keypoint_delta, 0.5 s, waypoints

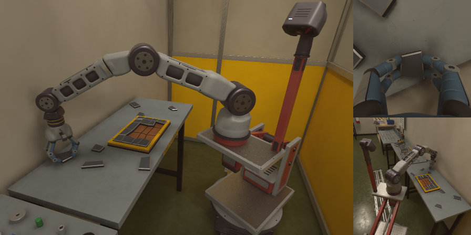R -464 531 721, 0 100 0, -72 0 -69, 40, tips 19 -28 146, 18 28 146, -18 33 146, -18 -34 146. Base. Camera 546, 1 43 90, 100 -2 0

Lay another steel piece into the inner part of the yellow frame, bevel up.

R541453525481500504527502506t500515495i500481494m500477494r500522495 B500500500
